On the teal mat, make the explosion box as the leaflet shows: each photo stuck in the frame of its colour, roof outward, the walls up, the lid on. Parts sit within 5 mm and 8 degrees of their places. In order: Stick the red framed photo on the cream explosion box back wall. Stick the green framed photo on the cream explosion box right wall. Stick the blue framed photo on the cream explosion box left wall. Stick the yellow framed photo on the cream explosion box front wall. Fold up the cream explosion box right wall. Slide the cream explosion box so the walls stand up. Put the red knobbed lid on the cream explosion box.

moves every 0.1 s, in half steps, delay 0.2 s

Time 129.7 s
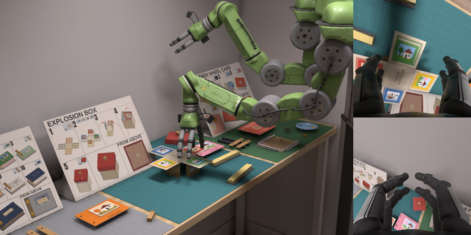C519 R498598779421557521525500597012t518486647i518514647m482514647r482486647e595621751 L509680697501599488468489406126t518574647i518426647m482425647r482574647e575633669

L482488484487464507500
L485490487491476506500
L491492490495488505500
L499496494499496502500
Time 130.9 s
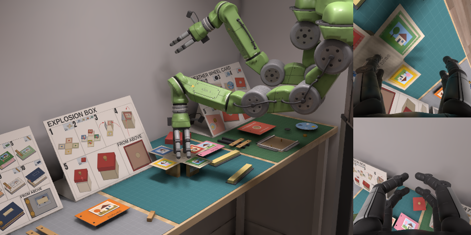C519 R498598779421557521525500597012t518486647i518514647m482514647r482486647e595621751 L500683693502597474507474404126t518574647i518426647m482425647r482574647e567627673

L517520494m500501500
L520526491
L517534492m500502500
L511542495i500502501
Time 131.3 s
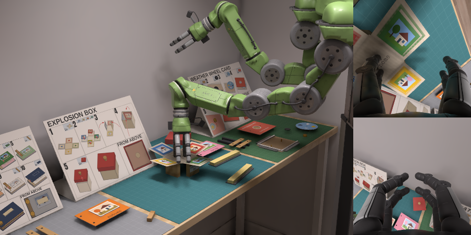C519 R498598779421557521525500597012t518486647i518514647m482514647r482486647e595620751 L501686693501597475508476403126t518574647i518425646m482425646r482574647e569629672

L507548496m500504501
L507554496
L501548498m500501501
L498526500
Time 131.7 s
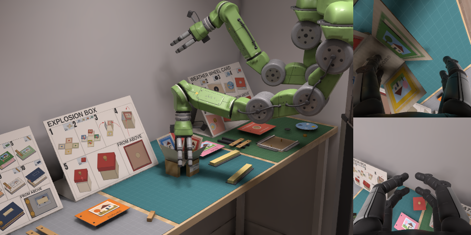C519 R498597779421557521525500597012t518486647i518514647m482514647r482486647e595621751 L503690693500598478508479403126t518574647i518427647m482426646r482574647e570632671

L504518499
L508512498m500499500
Le497514503
L501498498
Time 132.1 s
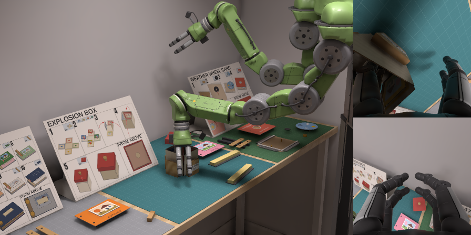C519 R497598780421557521525500597012t518486647i518514647m482514647r482486647e595621751 L502699693502597474507474404126t518574647i518426647m482427647r482574647e569633672

L500480498
L500458498
L502444500
L504438499
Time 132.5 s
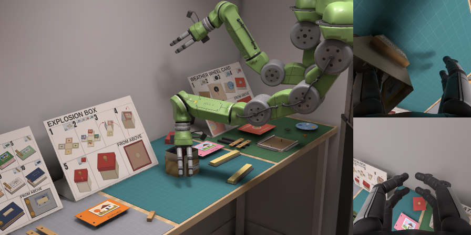C519 R498598779421557521525500597012t518486647i518514647m482514647r482486647e595620751 L503698692502597474507474404126t518574647i518426647m482426647r482574647e570634672

L503438497
L501438498e492478502
L501438498e491476504
Re494504501 L502440500
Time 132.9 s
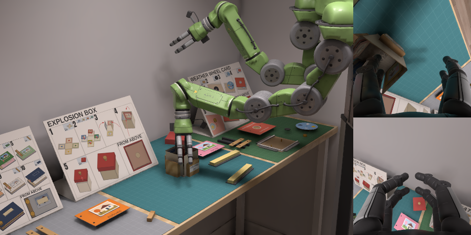C519 R498598779421557521525500597012t518486647i518514647m482514647r482486647e595620751 L502685693501597474507474404126t518574647i518426647m482426647r482574647e570630672

L502450500
L503464497
L501478498
L501490498
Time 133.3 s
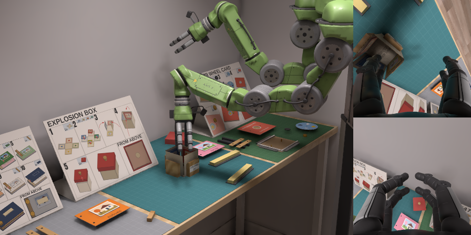C519 R497598779421557521525500597012t518486647i518514647m482514647r482486647e595621751 L502673693501597474507474404126t518574647i518426647m482426647r482574647e569625672

hold
hold
hold
hold
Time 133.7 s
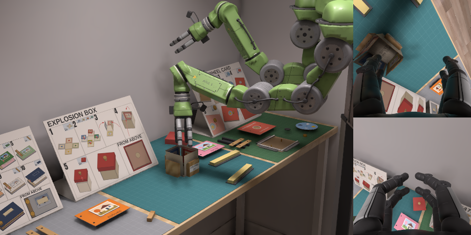C519 R498598779421557521525500597012t518486647i518514647m482514647r482486647e595621751 L502671693502597474507474404126t518574647i518426647m482426647r482574647e569623673

hold
L505500497
hold
L503498497
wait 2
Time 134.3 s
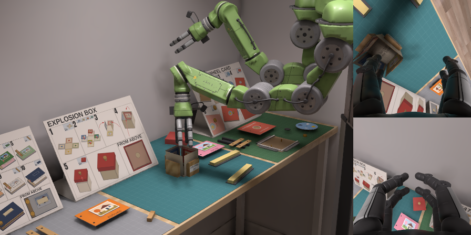C519 R498598779421557521525500597012t518486647i518514647m482514647r482486647e595621751 L503671692502597474507474404126t518574647i518426647m482426647r482574647e569624672

R502528501506494492500t500495500i500505500m500505500r500494500 L501484487502486508500
R502560508514486482500t500489500i500511500m500511500r500489500e489532507 L502468475504470517500e520484481
R501586512522476472500t500485500i500516500m500516500r500484500e484536510 L505460468506458525500e531482474
R501596514528468464500t500483500i500518500m500518500r500482500 L504458466509450531500
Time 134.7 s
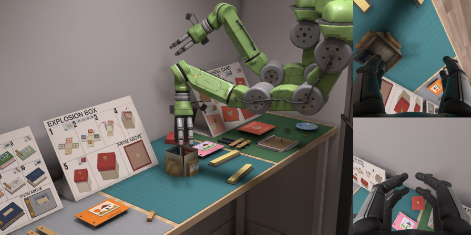C519 R498602780423560520522496597017t518483647i518516647m482517647r482483647e595622751 L502669691500597475515475404126t518574647i518426647m482426647r482574647e569623672

R501600514531462459500t500483500i500518500m500518500r500482500 L503460468512444532500
R501592512529458458500t500482500i500518500m500518500r500482500 L503462470514442532500
R499586513527456458500t500482500i500519500m500519500r500481500 L503464470516444531500
R499582513523454459500t500482500i500519500m500519500r500481500 L504466472520444530500
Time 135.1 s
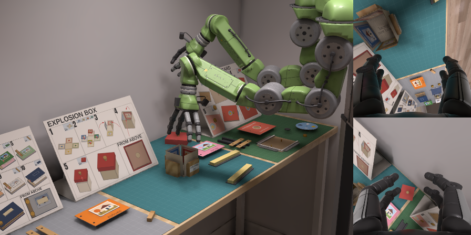C519 R498623783436575516493474596059t518462647i518537647m482537647r482463647e592627753 L502660685486597480554491416126t518574647i518426647m482426647r482574647e577622666

R500580510520454462500t500485499i500517499m500517499r500483499 L504468474521444528500
R500578510518452463500 L504468474523446527500
R498578511515450461500e461502516 L502470475525446527500
R499582513511448462500t500498500i500502500r500498500 L502470475527446526500
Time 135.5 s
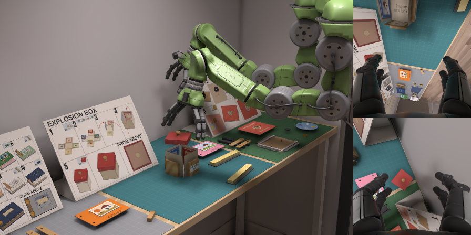C519 R498642786457590511453467582103t518440647i518559647m482559647r482441647e587626756 L502653679472595486583517446126t518574647i518426647m482426647r482574647e584624660

R499586513508446465500 L503472477529448526500
R499588513504446466500 L505470476531448525500
R499596515503448468500 L505472476533448525500
R499598515499452471500 L505472476535450524500
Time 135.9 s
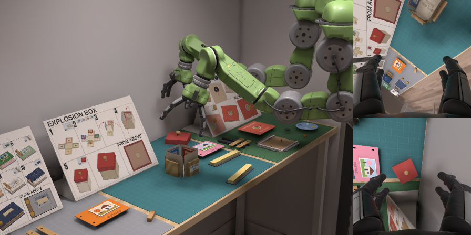C519 R498661789480598505418481553109t518437646i518563647m482562647r482437646e579626759 L502646675458590492590541488126t518574647i518426647m482426647r482574647e591627656

R500582510499464480500 L505472476536452522500
R502558508499478488500 L502470475538452522500
R503530503499490496500 L502470475543452523500
L504470474544454522500
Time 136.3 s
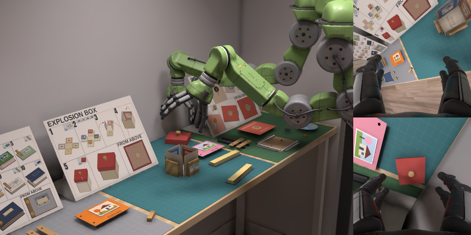C519 R498680792499600500403499525109t518437646i518563647m482562647r482437647e570627763 L502640670445583497578553534126t518574647i518426647m482426647r482574647e598629652

L506468474544456520500
L504468472546458520500
L501468471548460519500
L501466471549462517500
